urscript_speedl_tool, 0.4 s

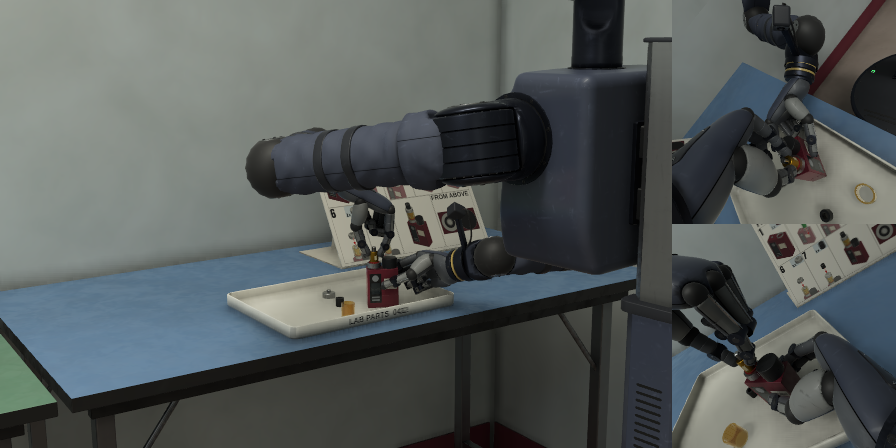R 88 480 1745, -91 42 -2, -2 0 100, 23, tips 16 27 124, 24 65 126, 6 66 125, -10 43 56, -22 42 51. L 65 419 1743, 0 100 0, -99 0 -16, 3, tips 14 -33 124, 17 -58 125, 7 -44 68, -10 -40 61, -21 -40 55. Base. Camera 532, 0 21 98, 100 2 0

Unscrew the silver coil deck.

speedl(in_tool([0.000, 0.000, 0.000, 0.00, 0.00, 0.00]), a=5) # right
rq_move(234) # right
set_thumb([0.000, 0.000, 0.000]) # right
set_index([0.000, 0.000, 0.000]) # right
set_middle([0.000, 0.000, 0.000]) # right
set_ring([0.000, 0.000, 0.000]) # right
set_little([0.000, 0.000, 0.000]) # right
speedl(in_tool([0.000, -0.001, -0.002, 0.00, 0.00, -1.69]), a=5) # left
rq_move(255) # left
set_thumb([0.003, -0.002, 0.000]) # left
set_index([0.000, 0.000, 0.002]) # left
set_middle([0.000, 0.000, -0.007]) # left
set_ring([0.000, -0.002, -0.006]) # left
set_little([-0.002, -0.003, -0.006]) # left
set_base([0.000, 0.000, 0.000])
